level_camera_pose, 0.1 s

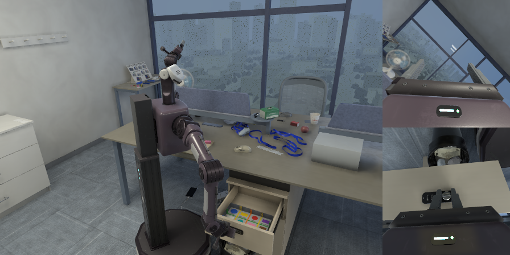R 157 1092 1129, 36 70 61, -86 0 51, 23. L -101 180 1938, 21 -30 93, 66 -65 -36, 110. Base. Camera 1179, -2 38 93, 100 5 0
R539773532536570561414500551023 L475545735521470593566435464110 B500500500

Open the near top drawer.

R538773531536571561414500550000 L475545734521470593566435464110
